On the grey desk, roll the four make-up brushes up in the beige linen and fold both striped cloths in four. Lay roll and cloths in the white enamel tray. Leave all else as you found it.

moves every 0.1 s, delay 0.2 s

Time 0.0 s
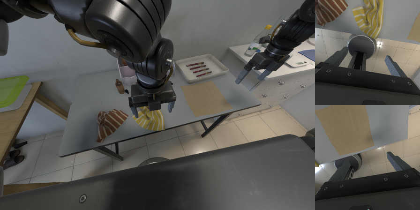C555 R602586343500600500598500519110e633511292 L491583297500600500598500519110e431501304 E489555

hold
R496500500500498500500 L495500501500495500500e496497498
R490499501500494500500 L488500503500488500500e489491494
R485499501500491500500 L483499505500483500500e484487491
R484499501500490500500 L481499505500481500500e483486490
R484499501500491500500 L481500505500481500500e483490492
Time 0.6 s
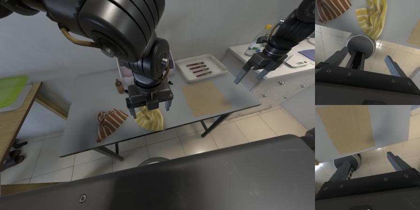C555 R600586344500600500597501524110e632510292 L488583298500600500596500530110e429499303 E489555

R485499501500491500500 L482499505500481500500
R485499502500491500500 L483499505500481500500
R485499502500490500500 L482500505500481500500
R485499501500490500500 L482500505500481500500
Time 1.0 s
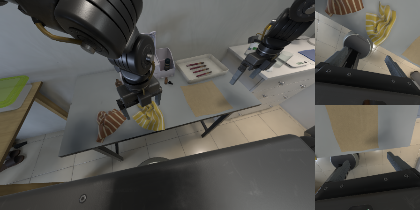C555 R593586344500600500593500537110e629508295 L481583300500600500584500554110e422495300 E489555

R485499500500491500500 L482500504500481500500
R485499500500491500500 L482499503500481500500
R485500501500491500500 L482499504500481500500
R485500501500490500500 L483499504500481500500
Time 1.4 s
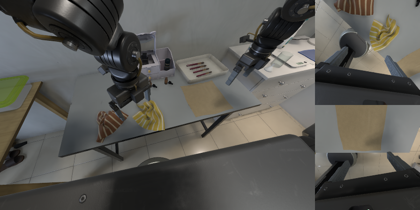C555 R588586345500600500587500549110e626506298 L474583302500600500567500575110e415496300 E489555

R486499501500490501500 L483500504500481500500
R486499500500491501500 L483500504500481500500
R486499500500491500500 L482500503500481501500
R485499500500491500500e490492505 L482499503500481501500e486495492
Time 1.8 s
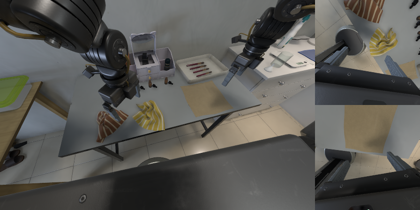C555 R582585345500600500580501560110e623504300 L467583304501600500544500590110e408497299 E489555

R485499500500490500500 L483499503500481500500e487489488
R486499499500490500500 L483499503501481500500e487490488
R486500499500491500500 L483500503500482500500e486496491
R486500500500491500500 L483500503500482500500
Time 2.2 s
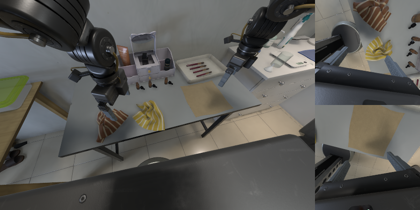C555 R576585345500600500571500571110e619501303 L460583305500600500518500598110e401496296 E489555

R486499500500491500500 L483499503500481500500
R486499499500490500500 L483499502500481500500
R486499498500490500500 L483499502500481500500
R486499499500490500500 L484500502500481500500
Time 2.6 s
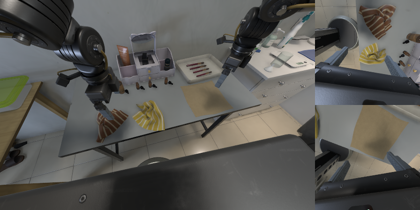C555 R570585345500600500561500579110e615500305 L453583306500600500492500600110e395495292 E489555

R486499499500491501500 L483500502500481500500
R486500499500491501500 L483500502500481500500
R487500499500491500500 L483499502500481500500
R487499499500490500500 L484499502500481501500
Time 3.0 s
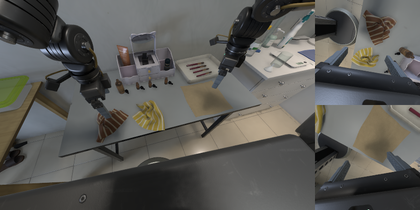C555 R564585344500600500550500587110e612498307 L446583307500600500466500594110e389497290 E489555

R486499499500490500500 L484499502500481501500e490496490
R486499499500490500500e493501507 L484500502500481500500e491491486
R487500498500490500500e493503508 L484499502500481500500e490492486
R487499498500491500500e493502507 L484499501500481500500e489497489
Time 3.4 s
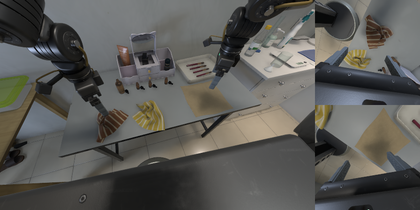C555 R559585344500600500537500593110e608497309 L439582308500600500442500581110e384497287 E489555

R487500499500491500500 L484499501500481500500
R486499499500490500500 L483500501500481500500
R486499499500490500500 L483500502500481500500
R486499498500491500500 L484499501500481500500
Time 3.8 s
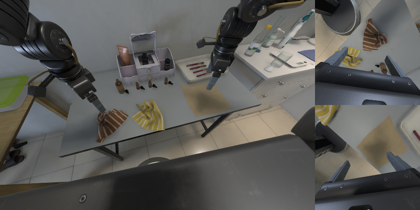C555 R554585343500600500524500597110e605498312 L433582308500600500422500563110e379495282 E489555

R487500498500491500500 L484499501500481500500
R487500498500490500500 L484499501500482501500e492498490
R487499498500490501500 L484500501500481501500e494493488
R487499498500491501500 L484499500500481500500e495492487
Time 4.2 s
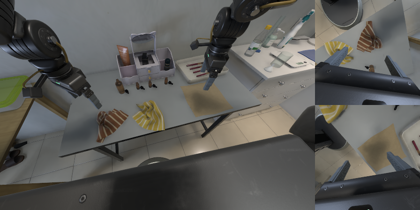C555 R548584343500600500511500599110e601496314 L426582309501600500408501540110e374497279 E489555

R488499498500491500500 L485499500500481500500
R487500498500490500500 L484499500500482500500
R486500498500490500500 L484500500500481500500
R490500498500493500500 L488500500500486500500
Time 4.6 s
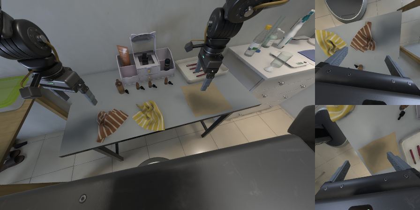C555 R543584342500600500498500600110e597495316 L420582309500600500401500514110e371495274 E489555

L495500500500493501500
hold
R501500500
hold
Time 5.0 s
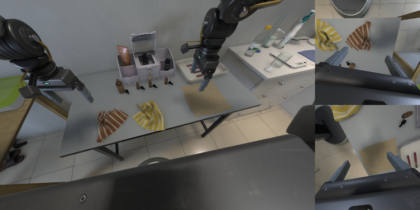C555 R540584341500600500489500599110e594495317 L416582309500600500400500497110e369497272 E489555

L499500500
B500500496
B501500488
B502500479
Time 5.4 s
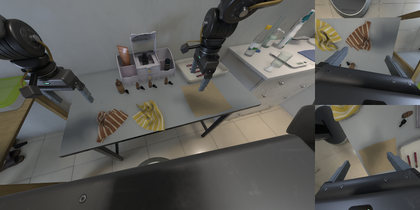C555 R540584341500600500490500599110e594495317 L416582309500600500400500498110e369497272 E489555

B502500470
L501500501 B502500463
R501500500 L501500500 B503500455
B504500448
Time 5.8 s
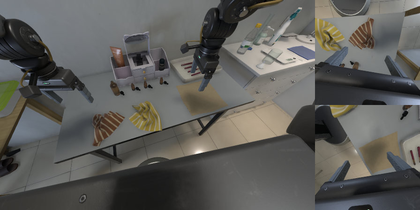C555 R540584341500600500490500599110e592495318 L416582309500600500400500498110e368497270 E489555

R502500500 B504500442
L501500501 B504500436
B504500430
L501499500 B505500425
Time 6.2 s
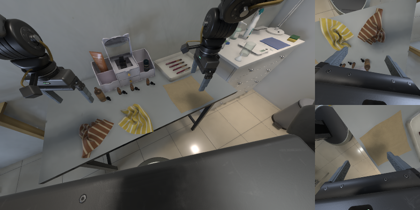C555 R540584341500600500490500599110e592495319 L416582309500600500400500498110e368497269 E489555

B505500421
B506500418
B506499415
B506499412
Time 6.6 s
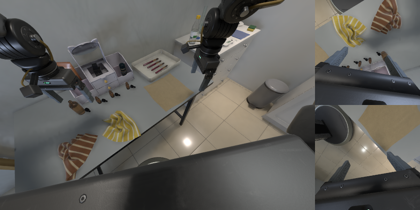C555 R540584341500600500490500599110e591495319 L416582309500600500400500498110e368497268 E489555

R501500499 B506499411
B506499411
B506499411
B505499414
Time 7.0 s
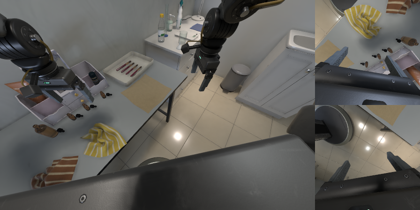C555 R540584341500600500490500599110e591495319 L416582309500600500400500498110e368497268 E489555

B505499416
B505499418
B506499422
B505499426
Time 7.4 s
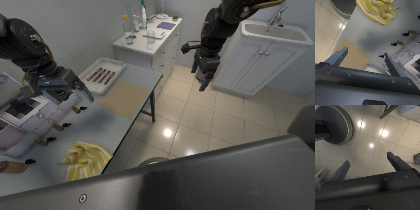C555 R540584341500600500490500599110e592495319 L416582309500600500400500498110e368497268 E489555

B505499433
R499499500 B504500438
B504500445
B503500450
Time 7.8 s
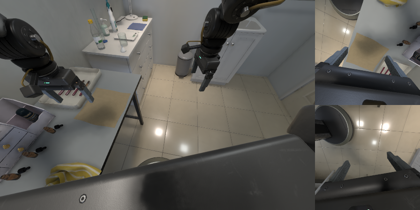C555 R540584341500600500490500599110e592495318 L416582309500600500400500498110e368497269 E489555

R499500500 B502500458
B502500466
L499500499 B502500474
B501500482
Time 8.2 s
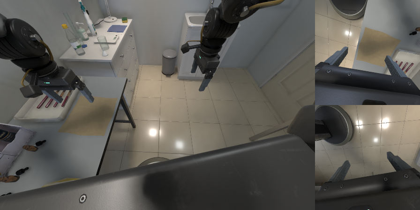C555 R540584341500600500490500599110e593495318 L416582309500600500400500498110e368497270 E489555

R498500500 L498500499 B500500491
B503500497
B512500500
B525500501
